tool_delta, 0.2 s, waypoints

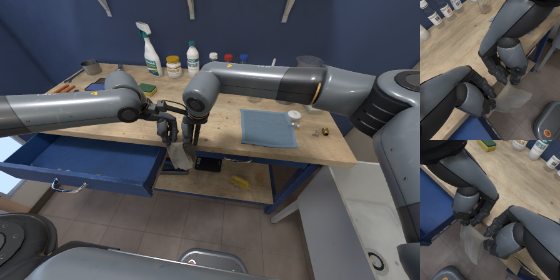R -80 409 340, -17 92 -36, -11 34 93, 0, tips 18 42 121, 24 57 124, 6 58 123, -13 53 121. L -144 415 351, 5 93 -37, -44 -31 -84, 0, tips 16 -43 122, 24 -57 125, 6 -57 124, -13 -52 121. Camera 627, 0 76 65, 100 0 0

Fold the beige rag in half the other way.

R498501502495495510500t501506498i500495498m500500500r500500500 L497500499502497511501t502492497i499507498m500502499r500500500
